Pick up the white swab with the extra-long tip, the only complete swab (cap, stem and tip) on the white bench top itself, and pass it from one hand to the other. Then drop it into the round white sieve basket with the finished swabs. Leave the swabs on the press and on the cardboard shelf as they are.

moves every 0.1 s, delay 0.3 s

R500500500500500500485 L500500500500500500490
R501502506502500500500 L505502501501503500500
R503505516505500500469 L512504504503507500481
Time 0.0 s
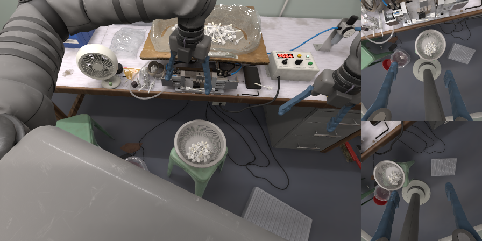C558 R595619325500600500591500458124e639566255 L506611353500600500591500458124e424559353

R505509527508500500500 L520507507506513500500
R507512537511500500474 L526508510508517499490
R508513544514500500500 L530510510509520499500
R508514547515500500483 L532511511510521499490
R509515549516500499500 L533512511510522499500
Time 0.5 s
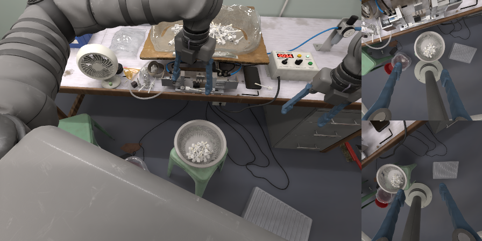C558 R597622332500600507591503458079e638570256 L512613355501600505585502447095e429561355

R509515550517500499483e487530505 L533512511510522499489e526526499
R509515550517500499500 L532513511510522499500
R509515550517500500483 L532513511511522499490
R509514550517500499500 L532514511511522499500
R509514550517500499500 L532514511511521499494
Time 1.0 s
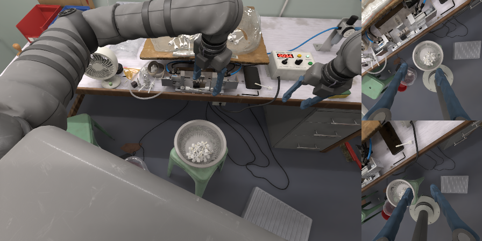C558 R600628352500596528591512459047e633581259 L525618360505598518565510424075e440570355

R509515549517500499500 L532514511510521499500
R509515549517500500500 L532514511510522499500
R510517548517500500500 L532515511510522499500e516531489
R510518547517500499500 L532515510510522499500
R510519545515500499500 L532515510510521498500
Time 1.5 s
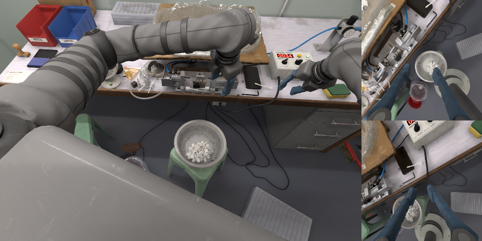C558 R604634373500588548591520463031e626590262 L539624365513595529539522410060e449580352

R509520541512500499500 L531515510511521498500
R508520536509500499500 L529515510510520498500
R507520530 L527514508509519499500
R507519524 L522512507508516499500
R506518519 L518510506507513499500
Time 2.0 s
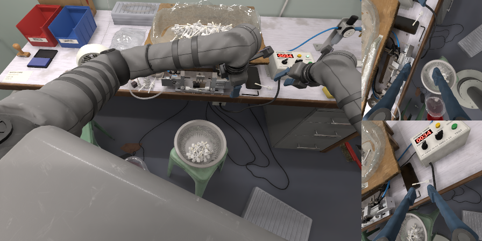C558 R607642391500578563591526468031e618596267 L552630369524590536510534407060e455591348

R504513513 L513507504505509499500
R502508507
L503501501501503499500
hold
hold
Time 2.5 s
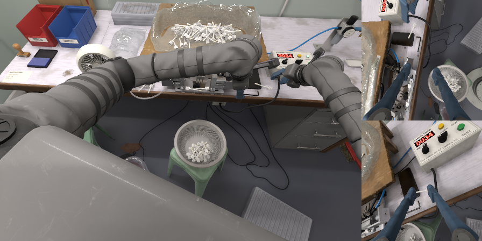C558 R610649398500576565591527468031e613596273 L559634371531587539494542410060e457594346

hold
R501509504500500500497
R503519507
R504528510500501500500
R504531510
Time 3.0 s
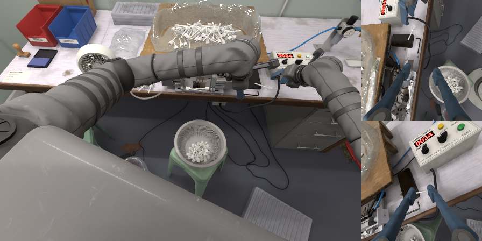C558 R610650399500576565591527468031e612596273 L559634371532587538493542410060e456594346

R503530509
R503528507
R502522505
R501516503
R502511501
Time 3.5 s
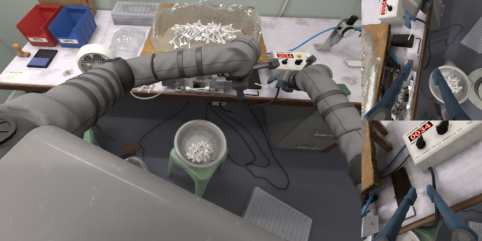C558 R611661403501576565591527468028e605598278 L559634371532587538493542410060e456594346

R501507500
R501505500
hold
hold
hold
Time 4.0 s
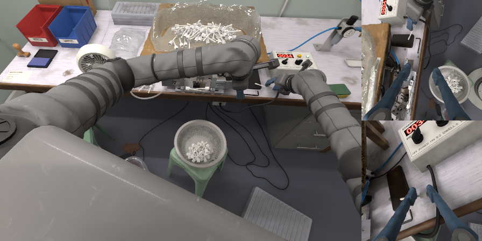C558 R611665404501576565591527467028e602598280 L559634371532587538493542410060e457594346

R502502499500500500487
hold
hold
hold
hold
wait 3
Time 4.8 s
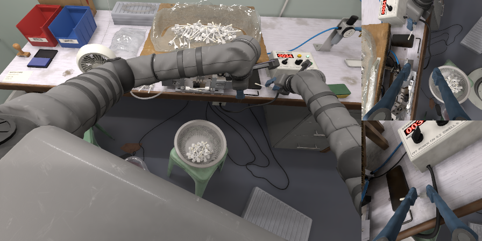C558 R611666404501576565591526467018e602598281 L559634371532587538493542410060e456594346

R500489494 L500500500500500500492
R498476489500499501500 L500500500500500500483
R490463481501497502500
R479455475502494504500e537501467 L500500500500500500475
R465460470503489507500 L500500500
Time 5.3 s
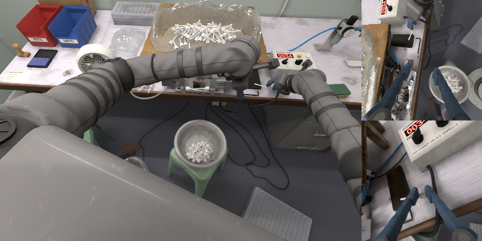C558 R611663402501576565591527467015e605598278 L559634371532587538493542410060e456594346

R462471472503487508500
R472485481
R486493491501494504500
R495497498500497502500
hold
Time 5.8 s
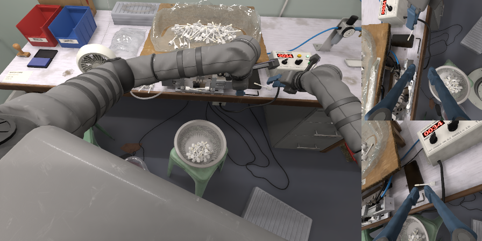C558 R600649392488573567592534479015e617600266 L559634371532587538493542410035e456594346

R499500500
R500500500500500500504
R505505504499503499500
R512511511499507497509
R517516517498511495500
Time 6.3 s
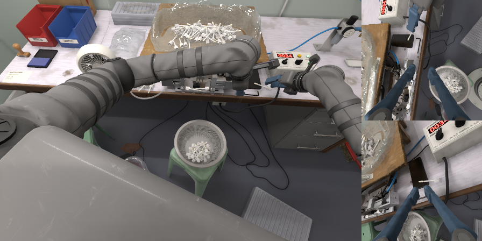C558 R599648392485573567592536482015e617600265 L559634371532587538493542410035e456594346

R521520520497514494506
R521522520498512495500
R520524520499508497500
R516525517499504498500
R512525514
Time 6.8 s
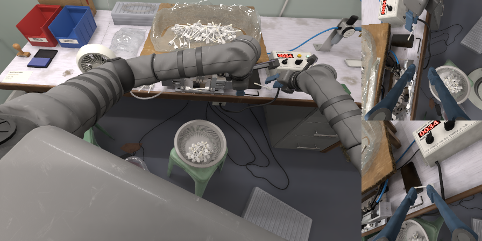C558 R605655398498575566590530468027e611600272 L559634371532587538493542410035e456594346

R507522509500501499500
R504518505
R502512502
R501508501
R501506501
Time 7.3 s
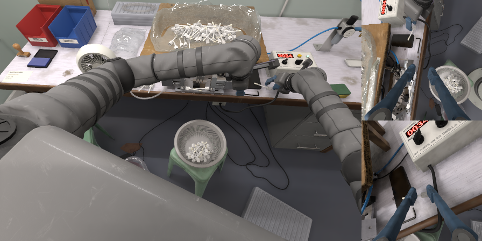C558 R610664404501576565589528465027e603598279 L559634371532587538493542410035e456594346

hold
R501502500
hold
R501501500500500500487
hold
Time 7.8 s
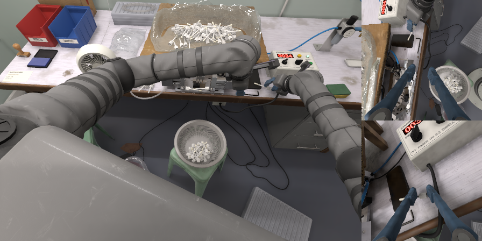C558 R610666404502576565589528465027e601598280 L559634371532587538493542410035e456594346

hold
hold
hold
hold
R500502499500500500495
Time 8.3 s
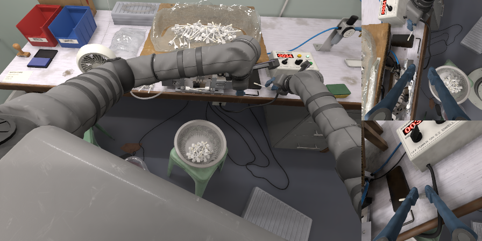C558 R610666404502576565589528465018e601598280 L559634371532587538493542410035e456594346

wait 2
R500489494
R497475489
R490460481501497502500
R478455475502492504500e537501467
R466460470503486507500
R455469468504482510500
R447479468504479511500
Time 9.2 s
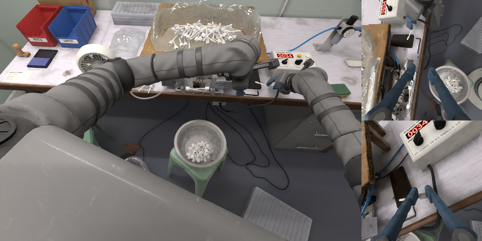C558 R609658400501575566589529466019e610600273 L559634371532587538493542410035e456594346

R444485469504478511500
R446489471504479511500
R452491474504481510500
R459493478504484509500
R467494483503487507500
